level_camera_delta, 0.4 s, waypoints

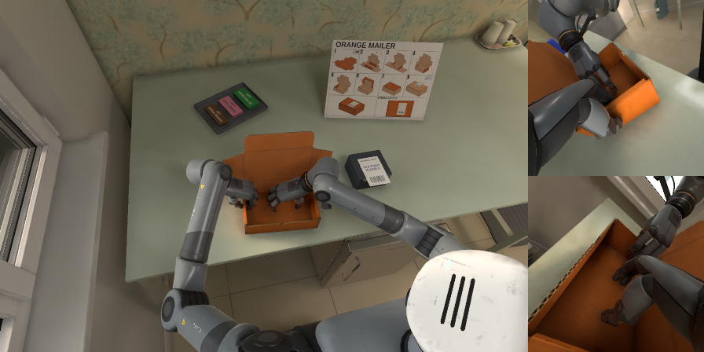R 90 919 481, -1 100 5, -100 -1 -2, 63, tips 17 8 124, 27 86 125, 6 88 124, -16 89 121. L -53 897 471, 0 100 0, -99 0 -12, 4, tips 17 -40 121, 25 -60 123, 6 -61 124, -14 -64 120. Base. Camera 1938, 1 84 55, 100 -2 0

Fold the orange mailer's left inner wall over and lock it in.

R503492497500500500503t500497500i500502500m500500500r500500500 L502500501500500500496t504475488i499513495m500508497r500503499
